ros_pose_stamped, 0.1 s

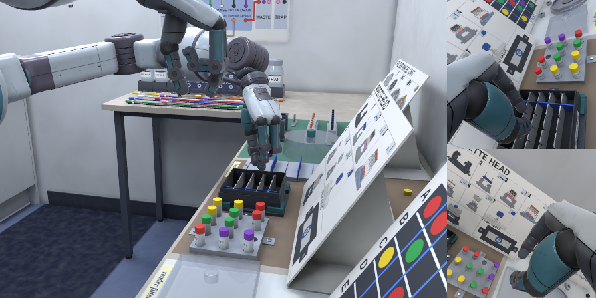R 687 102 296, 0 0 -100, 100 0 0, 12, tips 22 35 153, 23 81 155, 8 54 93. L 752 349 92, 2 -7 -100, -60 79 -6, 2, tips 22 -43 153, 24 -75 155, 9 -55 93. Camera 906 -564 407, -24 92 -30, 97 25 0
right_pose: {position: {x: 0.6866, y: 0.1019, z: 0.2960}, orientation: {x: -0.707, y: -0.707, z: -0.001, w: 0.000}}
right_gripper: {position: 0.0123}
right_thumb: {thumb_x: 0.0218, thumb_y: 0.0351, thumb_z: 0.1532}
right_index: {index_x: 0.0232, index_y: 0.0814, index_z: 0.1554}
right_middle: {middle_x: 0.0082, middle_y: 0.0542, middle_z: 0.0932}
left_pose: {position: {x: 0.7522, y: 0.3485, z: 0.0924}, orientation: {x: 0.319, y: -0.947, z: 0.035, w: 0.002}}
left_gripper: {position: 0.0017}
left_thumb: {thumb_x: 0.0216, thumb_y: -0.0426, thumb_z: 0.1531}
left_index: {index_x: 0.0241, index_y: -0.0750, index_z: 0.1554}
left_middle: {middle_x: 0.0087, middle_y: -0.0545, middle_z: 0.0929}

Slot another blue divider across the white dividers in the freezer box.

right_pose: {position: {x: 0.6872, y: 0.1024, z: 0.2947}, orientation: {x: -0.707, y: -0.707, z: 0.000, w: 0.000}}
right_gripper: {position: 0.0121}
right_thumb: {thumb_x: 0.0217, thumb_y: 0.0352, thumb_z: 0.1533}
right_index: {index_x: 0.0231, index_y: 0.0812, index_z: 0.1553}
right_middle: {middle_x: 0.0081, middle_y: 0.0550, middle_z: 0.0928}
left_pose: {position: {x: 0.7556, y: 0.4068, z: 0.0876}, orientation: {x: 0.478, y: -0.877, z: 0.041, w: -0.018}}
left_gripper: {position: 0.0015}
left_thumb: {thumb_x: 0.0217, thumb_y: -0.0423, thumb_z: 0.1531}
left_index: {index_x: 0.0241, index_y: -0.0745, index_z: 0.1552}
left_middle: {middle_x: 0.0087, middle_y: -0.0543, middle_z: 0.0921}
